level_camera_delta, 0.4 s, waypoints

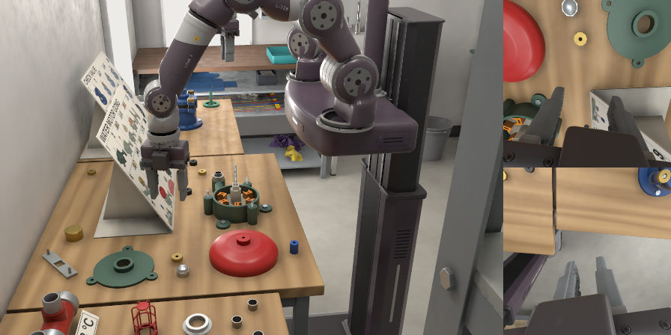R -80 382 1644, 0 100 1, -38 -1 92, 23. L -189 540 1004, 0 100 1, -99 0 13, 56. Base. Camera 1545, 0 43 90, 100 1 0

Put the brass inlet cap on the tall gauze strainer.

R501500500500500500500 L476503426499485500500 B502501500
